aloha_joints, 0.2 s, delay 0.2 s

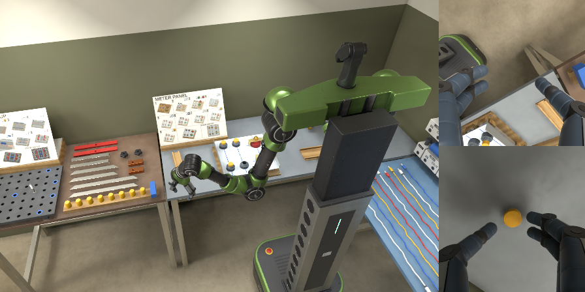R joints 3 18 86 -19 -68 -150, 631 -285 53, 0 0 -100, -85 52 0, 40, tips 0 -29 146, 12 28 147, -12 28 146. L joints 86 8 126 24 -100 153, 152 635 200, 0 0 -100, 67 74 0, 64, tips 0 41 145, 12 -40 146, -12 -40 146. Torso joints 658. Base. Camera -859 701 1423, 71 -18 -68, -25 -97 -2
[1.507, 0.139, 2.200, 0.417, -1.743, 2.668, 0.51, 0.000, 0.041, 0.145, 0.012, -0.040, 0.146, -0.012, -0.040, 0.146, 0.057, 0.306, 1.501, -0.335, -1.193, -2.623, 0.32, 0.000, -0.029, 0.146, 0.012, 0.028, 0.147, -0.012, 0.028, 0.146, 0.658, 0.000, 0.000, 0.000]

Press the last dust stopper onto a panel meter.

[1.507, 0.139, 2.200, 0.417, -1.743, 2.668, 0.51, 0.000, 0.041, 0.145, 0.012, -0.040, 0.147, -0.012, -0.040, 0.146, 0.056, 0.295, 1.435, -0.348, -1.119, -2.592, 0.31, 0.000, -0.029, 0.146, 0.012, 0.028, 0.147, -0.012, 0.028, 0.146, 0.658, 0.000, 0.000, 0.000]
